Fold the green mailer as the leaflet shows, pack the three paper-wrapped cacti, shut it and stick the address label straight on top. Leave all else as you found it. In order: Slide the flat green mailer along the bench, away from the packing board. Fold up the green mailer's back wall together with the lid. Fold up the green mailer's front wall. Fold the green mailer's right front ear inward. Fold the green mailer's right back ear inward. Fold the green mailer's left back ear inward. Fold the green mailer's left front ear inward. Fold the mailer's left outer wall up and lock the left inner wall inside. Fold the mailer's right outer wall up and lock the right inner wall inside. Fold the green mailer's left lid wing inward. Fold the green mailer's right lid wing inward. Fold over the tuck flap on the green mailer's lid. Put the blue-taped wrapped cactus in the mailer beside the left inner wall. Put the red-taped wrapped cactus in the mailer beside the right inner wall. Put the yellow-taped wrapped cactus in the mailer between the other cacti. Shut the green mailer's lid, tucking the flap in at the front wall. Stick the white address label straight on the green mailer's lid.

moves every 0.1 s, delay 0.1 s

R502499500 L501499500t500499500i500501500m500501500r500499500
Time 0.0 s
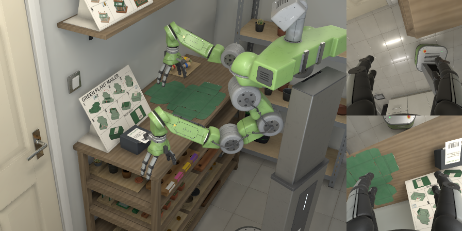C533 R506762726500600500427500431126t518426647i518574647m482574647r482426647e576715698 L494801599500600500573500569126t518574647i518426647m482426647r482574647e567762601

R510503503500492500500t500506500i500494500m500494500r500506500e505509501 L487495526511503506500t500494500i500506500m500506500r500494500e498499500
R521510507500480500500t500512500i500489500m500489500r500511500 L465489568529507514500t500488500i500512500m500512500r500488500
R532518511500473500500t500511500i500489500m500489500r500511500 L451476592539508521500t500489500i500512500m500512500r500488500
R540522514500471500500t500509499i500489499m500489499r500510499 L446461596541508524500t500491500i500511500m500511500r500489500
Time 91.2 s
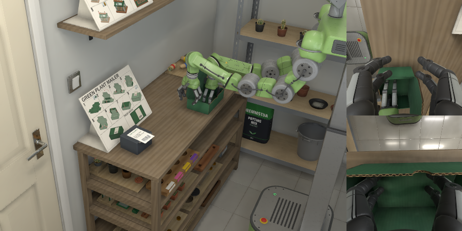C533 R564828786499600500453499412096t518444647i518556646m482556647r482443646e641771774 L530803746494599511412490547056t519536646i518464646m482464646r482535646e600757705

Rr500504501 L490501507
L484503515500501500500
L495503521
Rr500504502 L511502522
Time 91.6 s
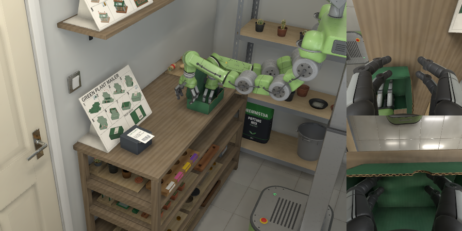C533 R564828786499600500453499412096t518444647i518556646m482556647r482443646e641771774 L526804750495599511413490547056t519536646i518464646m482464646r482535646e597754707

L521501510
Rr500505502 L526500496
Rt501500500m500501500 L529501490
L530501493500500500500r500499500
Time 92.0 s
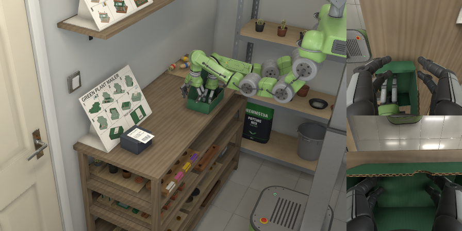C533 R564828786499600500453500412096t518444647i518556646m482556647r482443646e641771774 L535804752494599511413489547056t519536646i518464646m482464646r482539647e602758708

L528502502501500503500r500495500
L524502509502500507500r500491499
L519503516504500514500r500490499
Rt499500500r500506502 L514504521506500519500r500489499
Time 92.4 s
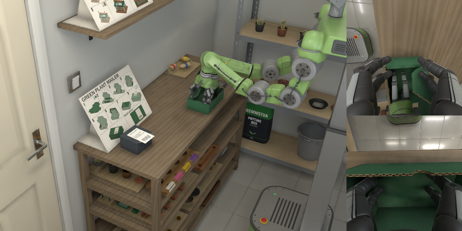C533 R564828786499600500453500412096t519444647i518556646m482556647r482443646e641771774 L547805755481597514414477546056t519536646i518464646m482464646r482539647e618769703

Rm500502500 L508503525506500521500
L500501528505500522500r500495500
L492500527504500521500
L486500525505500519500r500501500
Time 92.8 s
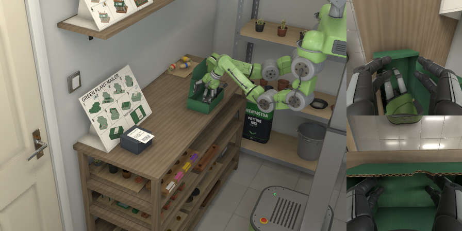C533 R564828786499600500453500412096t518444647i518556646m482556647r482443647e641771774 L547805765452585521426448542056t519536646i518464646m482464646r482530646e628778702

Rr500506501 L482500520506500515500r500503500
L481500515505500511500r500505500
L487500509503501507500r500506501
Lr500507501
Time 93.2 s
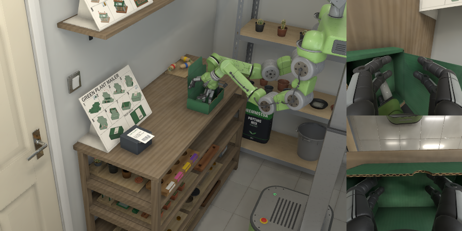C533 R564828786499600500453500412096t518444647i518557646m482557647r482444646e641771774 L539805772439574526436434538056t519536646i518464646m482464646r482530646e629781703

Ri500499501m500500499 Lr500508501
Rr500506502 L501501498r500509501
L508499490498499498500r500509501
Rm500499501 L516497481496499496500r500507501
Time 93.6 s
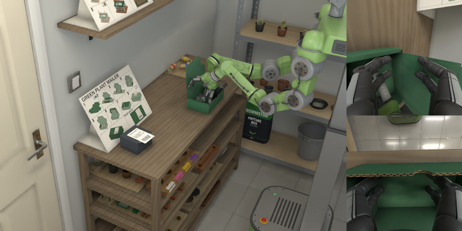C533 R564828786499600500453500412096t518444647i518557646m482557646r482444646e641771774 L541804770439575526436434539056t519536646i518464646m482464646r482536647e630781702

L521495474495499489500r500505500
R504512500 L524495470493499481500r500503500
R503505500i500498502 L525496475494497477500
R503497499 L524498484496495477500r500499500
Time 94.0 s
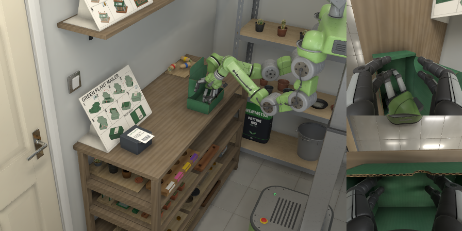C533 R565828786499600500453500412096t518444647i518557647m482556647r482444647e641771774 L551803758457588519422453541056t519536646i518464646m482464646r482540647e630778699

R503496499r500506501 L515498493497496484500r500497500
Ri500499500 L507498498r500496499
Ri500500499r500498499
Ri500501499r500495499 Lr500498500
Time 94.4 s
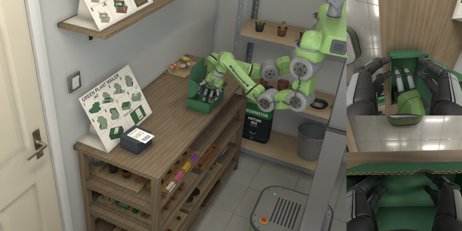C533 R565827786500600500453500412095t518444647i518555648m482556647r482449648e641771774 L555803757469594515415466540056t519536646i518464646m482464646r482537646e628775701

Ri500501499 L502499499
Rr500497499
L501500499
R501500501
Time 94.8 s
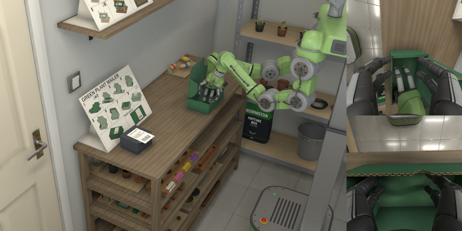C533 R565827786500600500453500412095t518444647i518556647m482556647r482445647e641771774 L556802756469594515415466540056t519536646i518464646m482464646r482536647e628775700

R501500501 L502500499
hold
hold
hold
